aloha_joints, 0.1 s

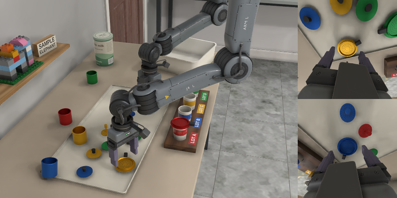R joints -2 5 -36 83 -13 -78 -2, 323 -39 50, 0 0 -100, 78 -62 0, 89. L joints -4 1 16 82 -11 -78 -46, 380 348 50, 0 0 -100, -65 -76 0, 77. Torso joints 557. Base. Camera 222 1244 830, 7 -85 -52, -100 -8 -1
[-0.076, 0.022, 0.282, 1.438, -0.200, -1.368, -0.798, 0.82, -0.035, 0.081, -0.631, 1.447, -0.235, -1.367, -0.032, 0.95, 0.557, 0.000, 0.000, 0.000]

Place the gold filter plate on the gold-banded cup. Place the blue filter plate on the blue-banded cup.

[-0.071, 0.027, 0.277, 1.412, -0.197, -1.347, -0.796, 0.82, -0.022, 0.079, -0.640, 1.407, -0.229, -1.337, -0.031, 0.95, 0.557, 0.000, 0.000, 0.000]
